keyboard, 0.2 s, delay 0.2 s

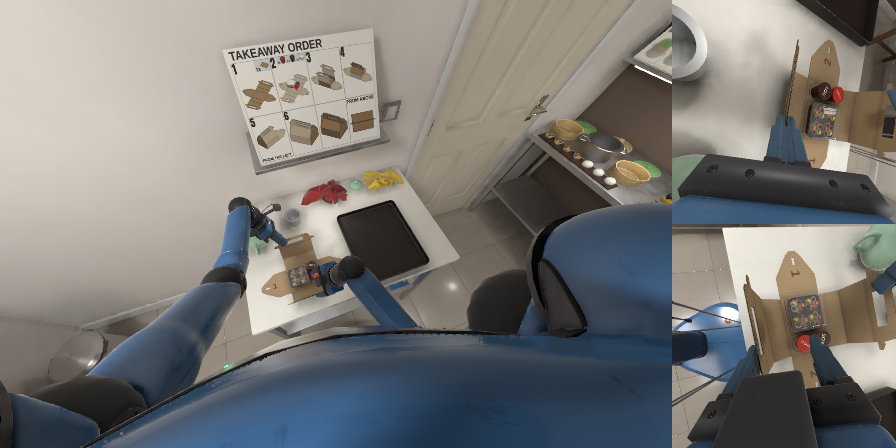R -64 787 235, -48 88 9, -31 -26 92, 70. L -215 818 412, 51 84 -17, 32 -37 -87, 2. Base. Camera 906, 0 85 52, 100 0 0

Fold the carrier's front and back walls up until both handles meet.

R> x25 L> d1 r4 s4 x2
